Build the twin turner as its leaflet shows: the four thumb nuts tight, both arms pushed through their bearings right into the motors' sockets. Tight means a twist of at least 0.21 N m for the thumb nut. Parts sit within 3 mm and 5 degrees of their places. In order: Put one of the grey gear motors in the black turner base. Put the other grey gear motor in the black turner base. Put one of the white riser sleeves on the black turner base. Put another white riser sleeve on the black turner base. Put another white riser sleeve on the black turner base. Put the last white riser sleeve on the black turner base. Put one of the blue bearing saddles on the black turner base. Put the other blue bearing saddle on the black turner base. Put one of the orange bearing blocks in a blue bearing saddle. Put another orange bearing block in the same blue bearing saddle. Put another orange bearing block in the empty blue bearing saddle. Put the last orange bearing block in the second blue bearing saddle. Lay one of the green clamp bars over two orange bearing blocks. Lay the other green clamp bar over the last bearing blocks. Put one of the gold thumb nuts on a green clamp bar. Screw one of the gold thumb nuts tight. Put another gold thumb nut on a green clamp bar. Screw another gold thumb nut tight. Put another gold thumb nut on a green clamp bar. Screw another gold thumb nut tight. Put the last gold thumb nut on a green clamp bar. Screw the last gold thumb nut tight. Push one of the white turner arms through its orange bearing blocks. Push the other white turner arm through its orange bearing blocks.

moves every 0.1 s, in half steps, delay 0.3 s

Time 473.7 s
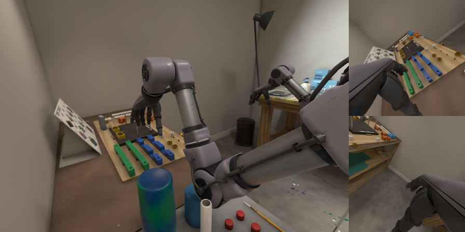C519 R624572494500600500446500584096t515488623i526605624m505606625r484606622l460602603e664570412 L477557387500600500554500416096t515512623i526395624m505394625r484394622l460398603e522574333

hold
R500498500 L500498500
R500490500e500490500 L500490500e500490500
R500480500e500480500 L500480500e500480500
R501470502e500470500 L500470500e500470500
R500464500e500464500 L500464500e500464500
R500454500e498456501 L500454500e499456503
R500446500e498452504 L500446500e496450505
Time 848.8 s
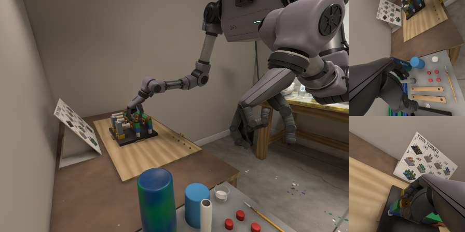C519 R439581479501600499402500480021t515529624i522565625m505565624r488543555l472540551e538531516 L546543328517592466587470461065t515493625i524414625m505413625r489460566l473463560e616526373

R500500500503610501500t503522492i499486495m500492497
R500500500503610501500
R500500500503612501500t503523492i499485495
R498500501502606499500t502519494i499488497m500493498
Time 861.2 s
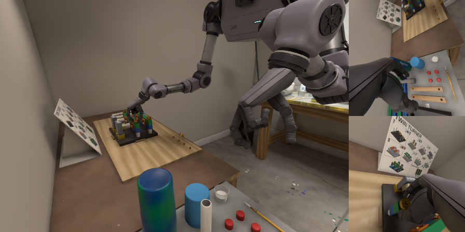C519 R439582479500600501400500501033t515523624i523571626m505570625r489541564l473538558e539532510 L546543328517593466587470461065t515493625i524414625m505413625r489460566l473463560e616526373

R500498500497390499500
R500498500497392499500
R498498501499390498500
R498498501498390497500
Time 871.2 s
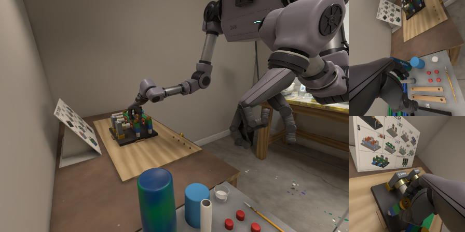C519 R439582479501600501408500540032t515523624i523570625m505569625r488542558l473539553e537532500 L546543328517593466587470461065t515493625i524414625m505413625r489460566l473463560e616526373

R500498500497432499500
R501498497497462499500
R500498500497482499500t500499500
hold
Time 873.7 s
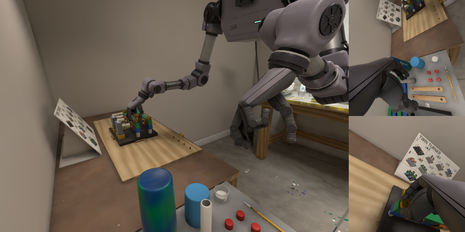C519 R439582479500600500405500467020t513529624i522563625m505565625r488541559l473538554e537531517 L546543328517592466587470461065t515493625i524414625m505413625r489460566l473463560e616526373

R499500503503558501500
R499500503500558500500
R501500504500558500500t509532487m500482492r500501499l500501499
R502500503502560499500
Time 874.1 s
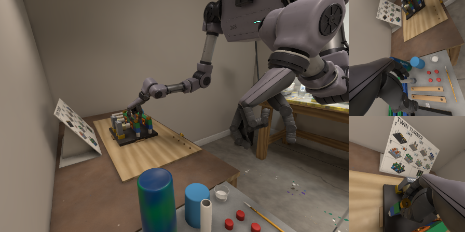C519 R439582479499600500401499513020t512529624i522563625m505565626r488542557l473539552e539532507 L546543327517592466587470461065t515493625i524414625m505413625r489460566l473463560e616526373

R503500505502558499500t511532487m500481491
R503500505502552499500
R505500507502544499500
R505500507502526499500t513532487
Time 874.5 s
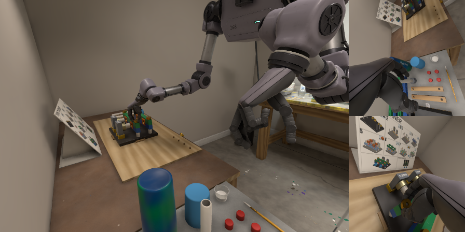C519 R438582478499600500415499552020t510529624i522562625m505566626r488543555l472540551e536532497 L546543327517592466587470461065t515493625i524414625m505413625r489460566l473463560e616526373

hold
R506500505501504497500
Rt514532487
hold
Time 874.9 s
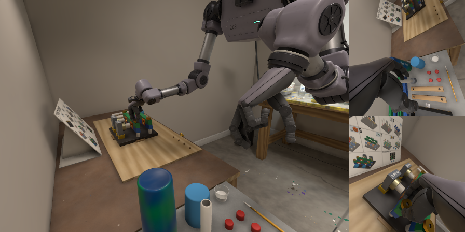C519 R438582478498600500433499574020t510529624i522562625m505566626r488543555l472540551e531530491 L546543327517592466587470461065t515493625i524414625m505413625r489460566l473463560e616526373

hold
Ri498482493m500485493
hold
R499502496
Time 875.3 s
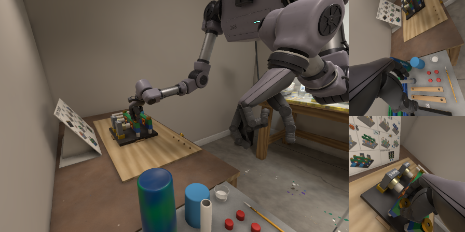C519 R439582479499600501434499575020t514529624i522564626m505563625r488543555l472540551e532530492 L546543328517592466587470461065t515493625i524414625m505413625r489460566l473463560e616526373

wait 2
R499500496498516501500
R499500496498532501500
R499500496500540500500
R501500497500542500500
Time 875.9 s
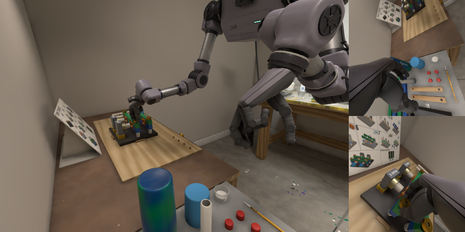C519 R439582479500600501434499575020t514529624i522564625m505563625r488543555l472540551e531530491 L546543328517592466587470461065t515493625i524414625m505413625r489460566l473463560e616526373

R501500497500542500500t513533486
R503502498499538498500t505530487m500482492
R504502499499524498500
hold
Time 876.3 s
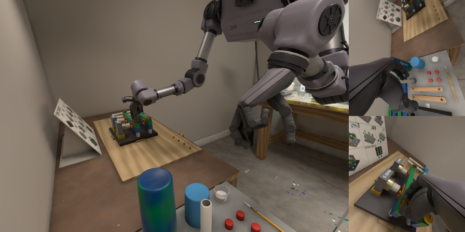C519 R438582479499600500454499589018t518530624i522563625m505565625r488543555l472540551e526527487 L546543328517592466587470461065t515493625i524414625m505413625r489460566l473463560e616526373

R509502499501504497500t497521491i499487495m500480491
Rt494519492i499487495
hold
R511502498t495515494i499490496m500485493
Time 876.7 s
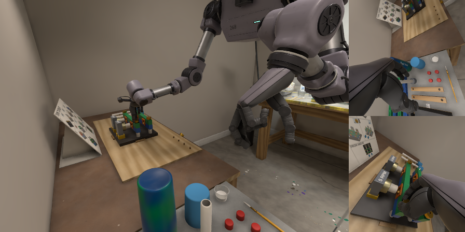C519 R437582479499600500470499595010t525537622i522560624m505565625r488543555l472540551e522525484 L546543328517592466587470461065t515493625i524414625m505413625r489460566l473463560e616526373

Rt498505498i500497499m500495498
Rt501500500i500501500m500501500
Rt501500500
Rt500499500i500500499
Ri500500499m500500499
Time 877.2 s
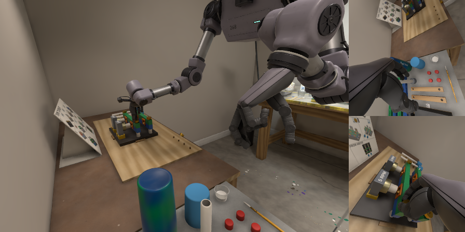C519 R438582479499600501470499595012t525536622i522561625m505566626r488543555l472540551e522525484 L546543328517592466587470461065t515493625i524414625m505413625r489460566l473463560e616526373

Rt499497500i500501500m500502500
Rt496490501i501506501m500505500r500499503l500499502
R504502499500500500500t493486502i501509501m500507500r500497506l501498505
Rt491488501i501509500m500504499r500498507l501498506
Rt493495501i500504500m500500499r500498506l500499505
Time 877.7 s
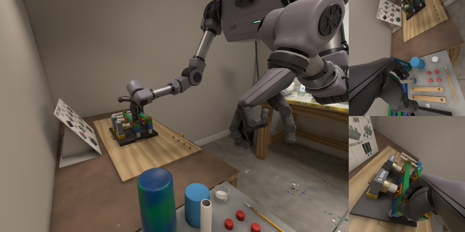C519 R438582479499600500470499596017t526534622i522564624m505569626r488543555l472540551e522525484 L546543328517592466587470461065t515493625i524414625m505413625r489460566l473463560e616526373

Rm500498500r500500505l500500503
R500500500500492500500i500499500r500500503l500500502
R500502500500454500500i500499500
R500502500500414500500
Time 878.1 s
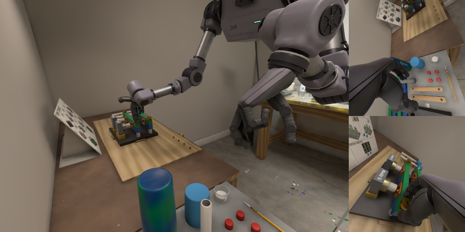C519 R439582479499600501470499596038t517521624i523574625m505574625r489540563l473538557e522525484 L546543328517592466587470461065t515493625i524414625m505413625r489460566l473463560e616526373

R501502502502392499500
R500498500500392500500
R501498502498416501500
R501498502499444503500
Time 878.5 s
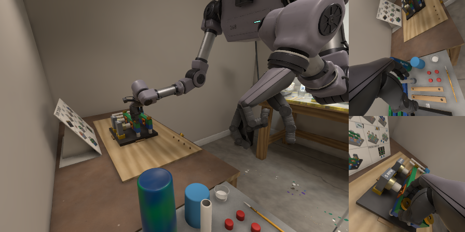C519 R439583479500600500442500581036t516521624i523573625m505572625r489540565l473538559e529529489 L546543328517592466587470461065t515493625i524414625m505413625r489460566l473463560e616526373

R500498500498472501500
R500500500
R498500501500500500500
hold
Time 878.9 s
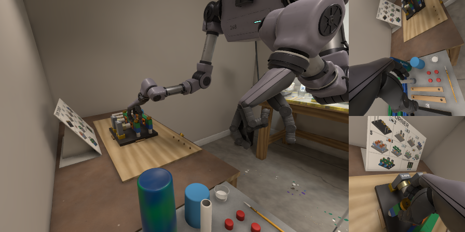C519 R439582479500600501407500537036t516521624i523573625m505572625r489540566l473538559e538532502 L546543328517593466587470461065t515493625i524414625m505413625r489460566l473463560e616526373

hold
hold
hold
hold
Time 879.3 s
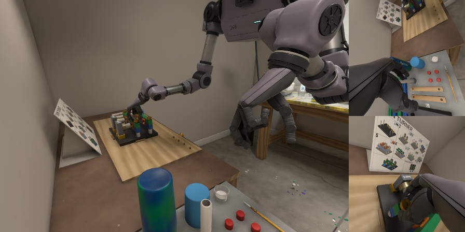C519 R439582479500600501405499530036t516521624i523573625m505572625r489540566l473538559e538532503 L546543328517592466587470461065t515493625i524414625m505413625r489460566l473463560e616526373

R501500502
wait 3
R501500502
R501500504t499502500i500499500m500498500
R501500504t499505500i500495500m500495500
Rt500508500i499492500m500492500
Rt500510500i499490500m500490500
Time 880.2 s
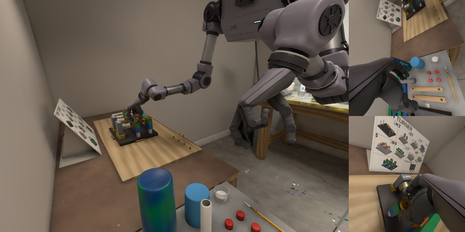C519 R439582479500600500405499530036t516521624i523573625m505572625r489540566l473538559e538532503 L546543328517592466587470461065t515493625i524414625m505413625r489460566l473463560e616526373

Rt500499500i500495500m500495500
Rt500503499i500499499m500499499
Rt502516496i500495498m500495497r500500499l500500499
Rt503528491i499489497m500489495r500500497l500500497
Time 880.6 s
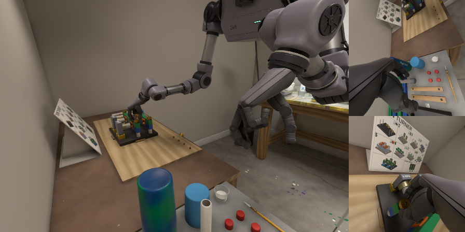C519 R439582479500600500405499530024t515526625i522566626m505565626r489540566l473538559e538532504 L546543328517592466587470461065t515493625i524414625m505413625r489460566l473463560e616526373

Rt504534486i499484495m500485493
Rt503533487r500500497l500500498
R498498501500506500500i499484494m500484493r500500497l500500498
R498498501500528500500l500500498
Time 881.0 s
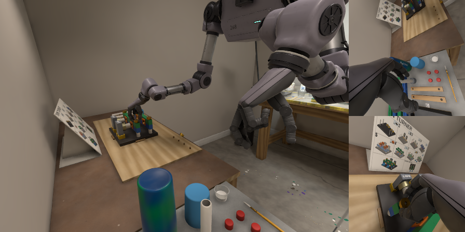C519 R439582479500600500405500530022t515528625i522565625m505564625r489540564l473538558e538532503 L546543328517592466587470461065t515493625i524414625m505413625r489460566l473463560e616526373

R498498501500552500500r500500497l500500498
R499498503500564500500
R499498503500566500500t508533487i499485495r500501497l500501498
R501498504502556499500
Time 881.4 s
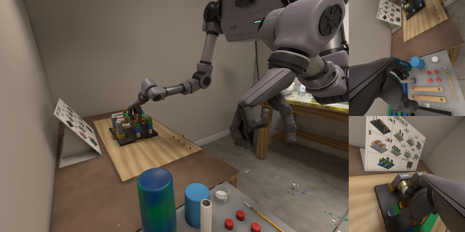C519 R439582479500600500409500543020t513528624i522564625m505564625r489540560l473538555e538532502 L546543328517592466587470461065t515493625i524414625m505413625r489460566l473463560e616526373

R500498500501544502500
R499498498501524502500t511533487i499484495m500488495r500501499l500501499
hold
Rt514532486m500487494r500501499l500501499
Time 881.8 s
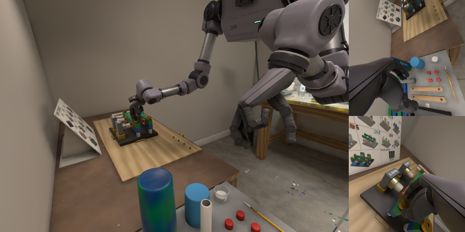C519 R439582480500600500436500576018t509529624i522563625m505561624r488541557l473539552e532530493 L546543328517592466587470461065t515493625i524414625m505413625r489460566l473463560e616526373

hold
R497498499500504500500
R496498498500516500500
R496498498500530500500t514532487i499483494
R496498498497538499500
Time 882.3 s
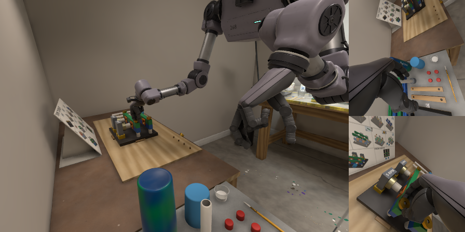C519 R439582480499600501441499580018t510530624i522564625m505561625r488542556l472540551e530529490 L546543328517592466587470461065t515493625i524414625m505413625r489460566l473463560e616526373

R495498496498542501500t515532487m500489495
R492496496498540501500
R489496495498538501500t515531487i498482493m500497499
R488496496498524501500
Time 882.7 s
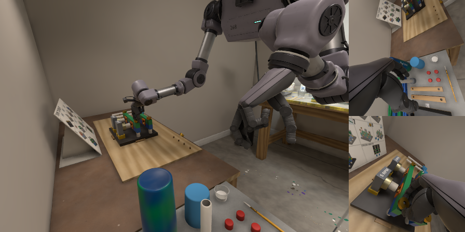C519 R440583480500600501458499591015t510530624i522564625m505556623r488542556l472540551e527528488 L547543328517592466587470461065t515493625i524414625m505413625r489460566l473463560e616526373

Rt515528488i498481493
hold
Rt515527489i498482493m500499500
Rt511520493i499486495
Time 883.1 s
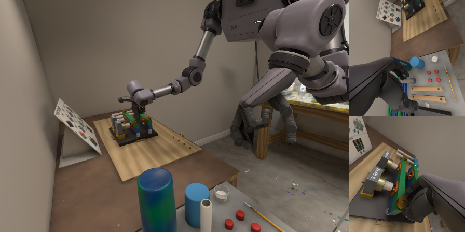C519 R441583480500600501478499598012t511533623i522564625m505555622r488542556l472540551e522525484 L547543328517592466587470461065t515493625i524414625m505413625r489460566l473463560e616526373

Rt504507498i499495499m500499500
Rt500499500i500501500m500500499
Rm500501500
Rt502500500i500501500m500501500
Rt502501500i500501500m500501500
Rt503499500i500503500m500502500
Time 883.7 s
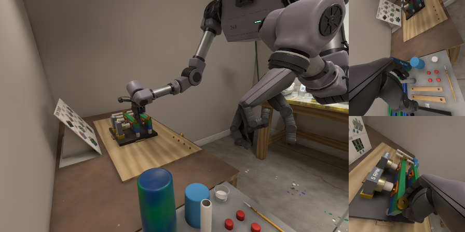C519 R440583480500600501479499598014t510531623i522565625m505555622r488542556l472540551e521525484 L547543328517592466587470461065t515493625i524414625m505413625r489460566l473463560e616526373

Rt505494500i501506500m500509500r500499503l500499502
Rt507491500i501508500m500515501r500498506l500499504
Rt507492500i500505500m500516501r500497506l500499504
Rt502497501i500501500m500508502r500499506l500499505
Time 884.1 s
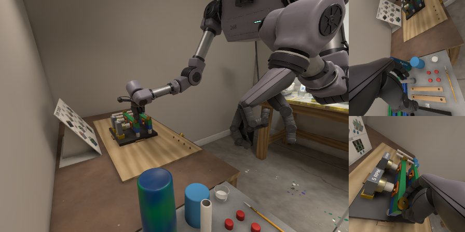C519 R440582480500600500479500598021t509527624i522568625m505559623r488542556l472540551e521524484 L546543328517592466587470461065t515493625i524414625m505413625r489460566l473463560e616526373

Rm500500501r500500504l500499504
R500500500500494500500t499502500r500500503l500499503
R500502500500466500500
R500502500500436500500r500500501l500500501
